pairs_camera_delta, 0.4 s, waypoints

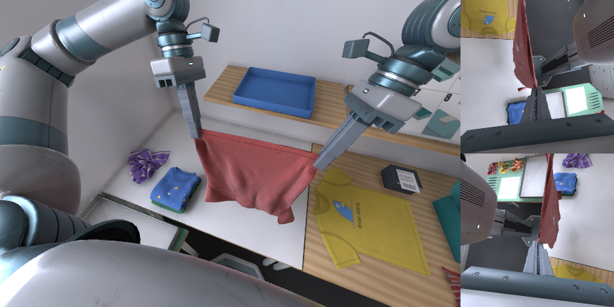R 198 19 368, -34 74 58, 30 -50 81, 3. L -86 -54 426, 12 87 48, -30 49 -82, 3. Base. Head 18 52. Camera 1593, 0 -61 -79

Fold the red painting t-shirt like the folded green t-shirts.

R: position x=-32 y=+45 z=-26 rotation rx=-7.8 ry=-2.3 rz=+1.8 grip=-3 | L: position x=-33 y=+45 z=-25 rotation rx=-7.8 ry=-2.0 rz=+1.3 grip=-3 | base forward=+0 left=+0 turn_left=+0.0
